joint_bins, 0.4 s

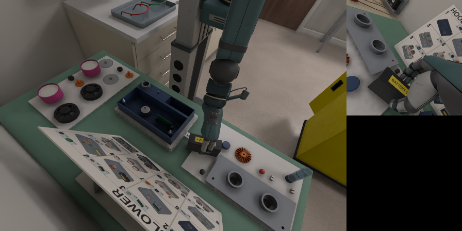R joints 73 48 112 -18 -2, 233 -519 69, -2 -1 -100, 32 -95 0, 49, tips 15 15 124, 24 78 126, 6 79 126. Torso joints 738. Base. Camera 249 -803 563, -27 51 -81, 84 54 6

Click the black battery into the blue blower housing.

128 128 128 128 128 98 128 132 128 128 123 128 128 123 128 128 128 128 128
